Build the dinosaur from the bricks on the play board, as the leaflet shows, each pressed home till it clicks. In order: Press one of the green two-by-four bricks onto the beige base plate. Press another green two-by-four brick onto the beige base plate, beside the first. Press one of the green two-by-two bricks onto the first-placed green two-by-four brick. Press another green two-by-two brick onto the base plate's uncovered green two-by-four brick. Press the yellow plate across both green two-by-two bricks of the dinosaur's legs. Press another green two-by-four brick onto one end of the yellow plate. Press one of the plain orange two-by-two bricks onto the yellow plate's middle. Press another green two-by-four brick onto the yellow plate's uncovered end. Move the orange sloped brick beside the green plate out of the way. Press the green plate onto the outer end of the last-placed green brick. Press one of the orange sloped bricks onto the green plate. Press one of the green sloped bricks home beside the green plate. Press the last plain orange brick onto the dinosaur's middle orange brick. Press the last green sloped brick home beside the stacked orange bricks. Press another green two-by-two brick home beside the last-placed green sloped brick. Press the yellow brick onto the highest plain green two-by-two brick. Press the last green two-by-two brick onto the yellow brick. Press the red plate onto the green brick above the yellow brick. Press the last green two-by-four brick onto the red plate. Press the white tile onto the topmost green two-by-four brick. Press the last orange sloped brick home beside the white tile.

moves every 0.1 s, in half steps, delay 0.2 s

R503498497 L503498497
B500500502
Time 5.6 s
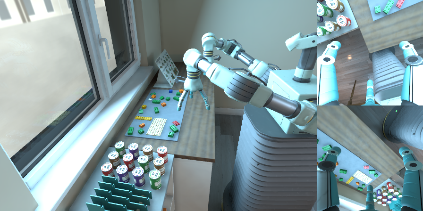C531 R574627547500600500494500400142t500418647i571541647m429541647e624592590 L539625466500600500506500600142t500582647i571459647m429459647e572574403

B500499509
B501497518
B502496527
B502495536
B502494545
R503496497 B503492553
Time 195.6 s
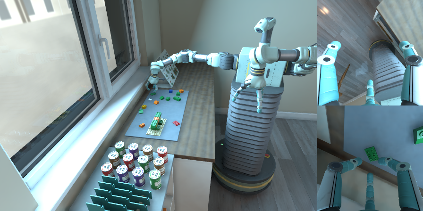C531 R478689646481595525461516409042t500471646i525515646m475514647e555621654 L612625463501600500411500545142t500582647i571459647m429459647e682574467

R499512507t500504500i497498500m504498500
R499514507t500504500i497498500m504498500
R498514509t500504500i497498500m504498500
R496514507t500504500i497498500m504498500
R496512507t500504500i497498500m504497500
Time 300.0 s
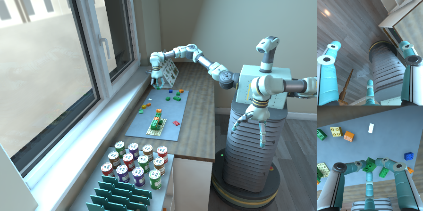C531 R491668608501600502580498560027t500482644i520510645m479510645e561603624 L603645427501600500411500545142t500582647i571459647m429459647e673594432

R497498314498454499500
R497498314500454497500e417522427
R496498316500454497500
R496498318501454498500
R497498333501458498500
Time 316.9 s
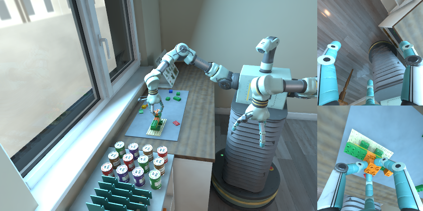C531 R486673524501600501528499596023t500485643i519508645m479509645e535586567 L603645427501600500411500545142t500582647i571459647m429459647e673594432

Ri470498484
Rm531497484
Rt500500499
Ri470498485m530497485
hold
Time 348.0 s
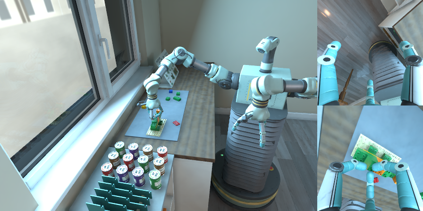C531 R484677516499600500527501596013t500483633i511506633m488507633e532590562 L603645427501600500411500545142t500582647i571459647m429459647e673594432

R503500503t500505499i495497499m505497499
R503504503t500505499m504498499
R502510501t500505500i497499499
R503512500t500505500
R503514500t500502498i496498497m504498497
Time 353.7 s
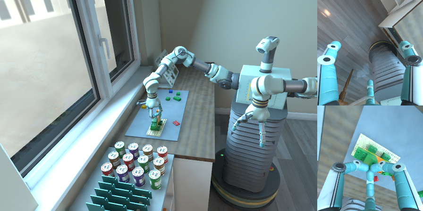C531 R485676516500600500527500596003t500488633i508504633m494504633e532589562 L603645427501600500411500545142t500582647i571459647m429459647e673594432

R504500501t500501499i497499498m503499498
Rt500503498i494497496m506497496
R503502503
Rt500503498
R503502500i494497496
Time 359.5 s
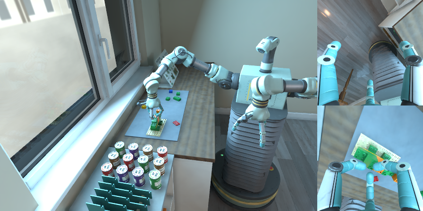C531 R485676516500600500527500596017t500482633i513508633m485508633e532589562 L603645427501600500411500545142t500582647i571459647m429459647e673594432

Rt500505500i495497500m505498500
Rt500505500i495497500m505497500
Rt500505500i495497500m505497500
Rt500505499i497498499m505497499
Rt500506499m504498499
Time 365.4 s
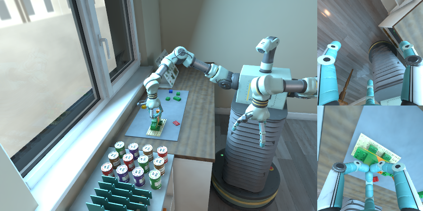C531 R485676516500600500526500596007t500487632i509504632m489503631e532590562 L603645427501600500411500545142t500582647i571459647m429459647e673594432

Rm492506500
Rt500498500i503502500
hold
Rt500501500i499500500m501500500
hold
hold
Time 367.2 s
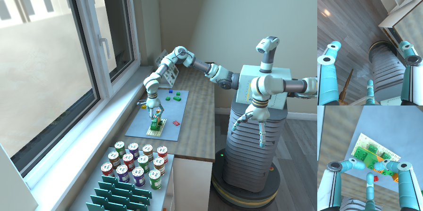C531 R485676516500600500527500596022t500479633i515509633m484509633e532589562 L603645427501600500411500545142t500582647i571459647m429459647e673594432

Rt500505499i495497499m505497499
Rt500505500i495497500m505497500
Rt500504500i496498500m504498500
Rt500504500i496498500m504498500
Rt500505500m504498500
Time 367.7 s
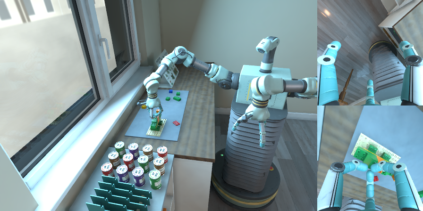C531 R485676516500600500527500596006t500486632i508505633m492505633e532589562 L603645427501600500411500545142t500582647i571459647m429459647e673594432

Rt500505500i497498499
Rt500505500
R504498501t500501499i496498497m504498497
R504500501t500503498i494497496m506497496
hold
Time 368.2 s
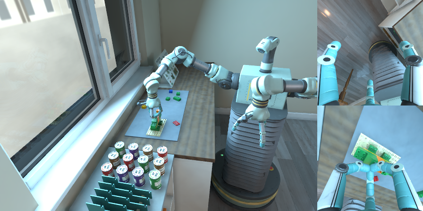C531 R485676516500600500527500596000t500492634i507503634m494504635e532589562 L603645427501600500411500545142t500582647i571459647m429459647e673594432

R503502500t500503498m506497496
hold
R503502500
hold
R503500503
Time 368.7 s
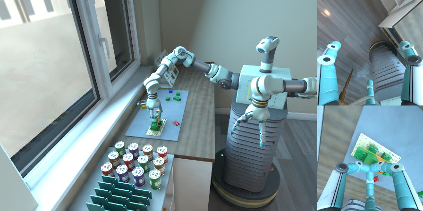C531 R485676516500600500527500596000t500492633i507503634m494503634e532590562 L603645427501600500411500545142t500582647i571459647m429459647e673594432

R503500503
R503500503
hold
R504502501
R504504501
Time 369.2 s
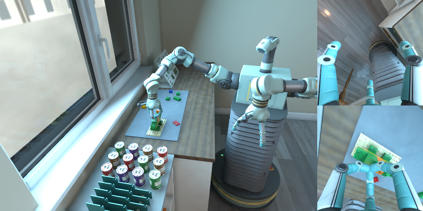C531 R485677516500600500527500596000t500492633i507503634m494503634e532590562 L603645427501600500411500545142t500582647i571459647m429459647e673594432

R504508501
R503512503
R502514501
R502516501
R502520501
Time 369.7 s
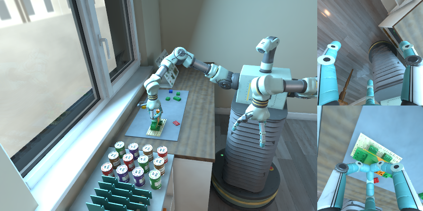C531 R485678516499600500527500596000t500492633i507503634m494503634e532591562 L603645427501600500411500545142t500582647i571459647m429459647e673594432

R500524503
R500526503t500502499i495498497m504497498
hold
hold
Rt500501500i496498498
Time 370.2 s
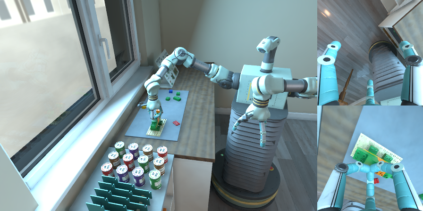C531 R485679516499600500526501596000t500493632i506503632m494504632e531591562 L603645427500600500411500545142t500582647i571459647m429459647e672594432

Rm503496499
hold
hold
R502524504i497497499
R502526504
Rm502496499
Rt500500501
Ri498498499
Rt500500501
Rm501496500
hold
hold
Rt500499501
R502526504i499497500
hold
R500526503m500497501
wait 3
R500516503
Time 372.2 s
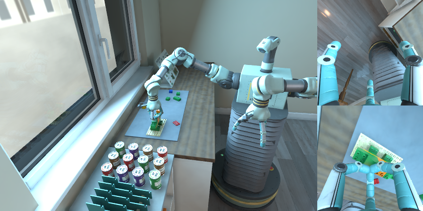C531 R485680516499600500526501596000t500492629i506503630m494504629e531592561 L603645427500600500411500545142t500582647i571459647m429459647e672594432

R502506504i500498501
R502494504
R502482504t500499502
R502474504i500498500m500497500
R503470503m500498500
R504472501t500495501i505502500m494502500
Rt500484502i516508501m483508501
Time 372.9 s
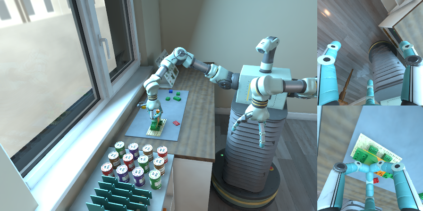C531 R485678516500600500527500596001t500490631i508502632m493503632e531591562 L602645427501600500411501545142t500582647i571459647m429459647e672594432

Rt500479502i522513501m478512501
Rt500483502m483511501
Rt500491501i509507500
Rt500497500m497503500
Rt500500499i500501500m500501500
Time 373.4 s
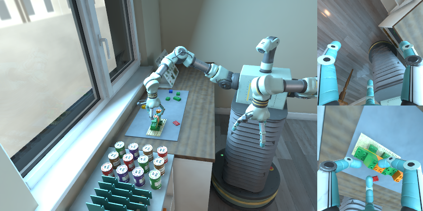C531 R485676516500600500527500596046t500469634i528514633m472514633e532589562 L603645427501600500411500545142t500582647i571459647m429459647e673594432

Rm501500500
Rt500501499i499500500
Rm501500500
Ri499500500m501500500
Ri499500500
Rt500501500i498500500m501500500
Ri499500500m501500500
R503498503t500499500i500501500
R500508500t500499500
R497520497
R497530497
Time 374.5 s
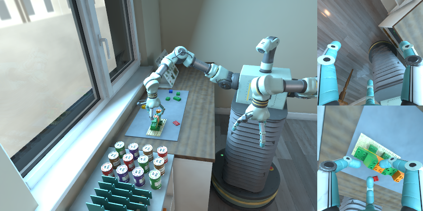C531 R485676516500600500527500596047t500468633i527516632m473516633e532589562 L603645427501600500411500545142t500582647i571459647m429459647e673594432

R500534497m499500500
R503532500
R503526500
R503516503
R502508501
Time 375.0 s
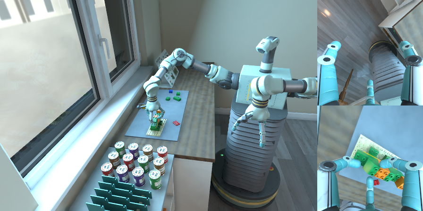C531 R484681515500600500527500596048t500468633i528516633m472515633e531592561 L603645427501600500411500545142t500582647i571459647m429459647e673594432

hold
Rt500504500i497498500m504498500
Rt500511500i490494500m511494500
R504496501i490494500
Rt500506500i491495500
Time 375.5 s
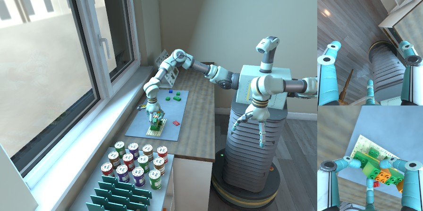C531 R484683515500600500527500596044t500470633i526515633m474514633e530594561 L603645427501600500411500545142t500582647i571459647m429459647e673594432

Rt500503500i501501499m500501499
Rt500502500
Rt500503500
Rt500501500i498500499m502500499
Rt500501498i493497497m507497497
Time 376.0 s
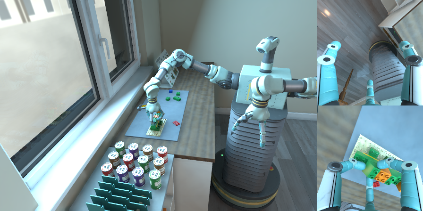C531 R484683515500600500527500596032t500480633i523513633m477512633e530593561 L603645427501600500411500545142t500582647i571459647m429459647e673594432

Rt500504496i488494494m511494494
Rt500507495i486492492m514492492
Rm514493492
hold
Ri486495493m514496492
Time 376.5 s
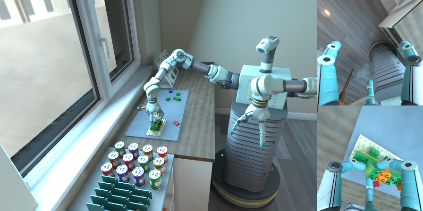C531 R484683515500600500527500596029t500481632i522511632m478510632e530593561 L603645427501600500411500545142t500582647i571459647m429459647e673594432

hold
Ri486497493m515496492
hold
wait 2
R504494501500498500500
hold
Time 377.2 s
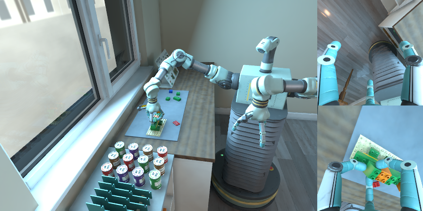C531 R484683515500600500527500596028t500482631i522510632m478510632e530593561 L603645427501600500411500545142t500582647i571459647m429459647e673594432

R504496501
R504500501t500505497i485498492
R504504501
hold
hold
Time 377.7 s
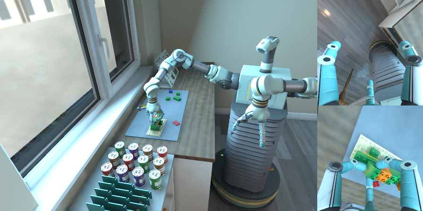C531 R484683515500600500526500597028t500482631i522510632m478510632e530593561 L603645427501600500411500545142t500582647i571459647m429459647e673594432

hold
Ri484498492
hold
hold
Rt500504498
Rm515495491
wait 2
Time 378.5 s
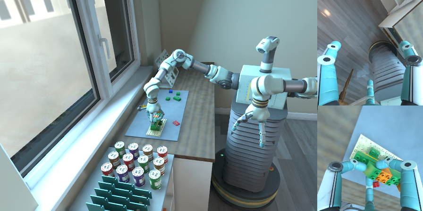C531 R484684515500600500526500597028t500482631i522510632m478510632e530594561 L603645427501600500411500545142t500582647i571459647m429459647e673594432

hold
Rt500502499i492498496m508498496
Rt500501500i499500500m501500500
Rt500498500i501501500m499501500
Rt500497500i503502500m497502500
Rt500495500i504502500m496502500
R502496501t500490501i506504501m494504501
Rt500491501i503503500m497503500
Ri501502500m499502500
Ri499501500m501501500
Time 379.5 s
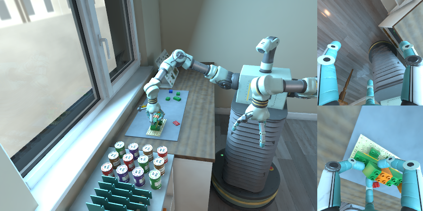C531 R484684515500600500526500597039t500476632i526513633m474513633e530594561 L603645427501600500411500545142t500582647i571459647m429459647e673594432

R504494501t500498500m501501500
R504484501
R504470501
R504460501
R502456501
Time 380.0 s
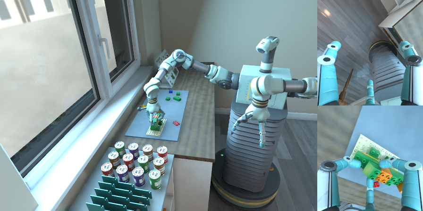C531 R484683515500600500526500597046t500469632i527515633m473515633e530594561 L603645427501600500411500545142t500582647i571459647m429459647e673594432

R502466501
hold
hold
R504494501
hold
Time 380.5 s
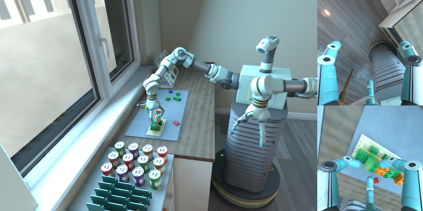C531 R484678515500600500526500597046t500469632i527515633m473515633e531591561 L603645427501600500411500545142t500582647i571459647m429459647e673594432

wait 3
Rt500504501i495498500m505497500
hold
Rt500503500i495498500m505497500
Rt500505500i496497500m505497500
Rt500505500i496497500m505497500
